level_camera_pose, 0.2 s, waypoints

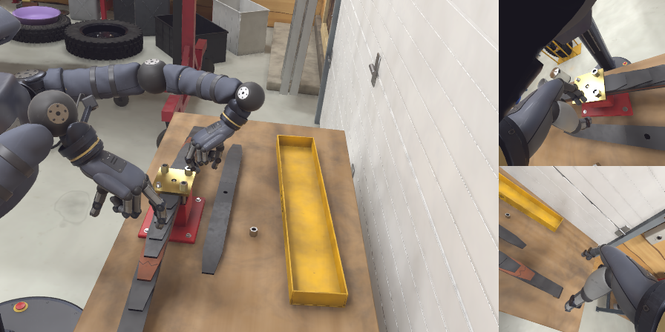R -169 572 715, 0 100 0, 100 0 -10, 96, tips 15 -12 123, 23 106 124, 6 106 125, -10 40 66, -21 39 60. L -54 718 1125, 1 100 0, 94 -1 34, 32, tips 15 -23 124, 23 -70 125, 6 -71 125, -10 -40 66, -21 -39 59. Base. Camera 892, 5 53 85, 100 -8 0
R458643429500600500600500490096t500500500i500500500m500500500r500500500l500500500 L486679531501600500594499534032t500500500i500500500m500500500r500500500l500500500 B500500500

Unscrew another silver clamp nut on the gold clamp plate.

Rl501500500 L480680534500600500600500501032r500501499
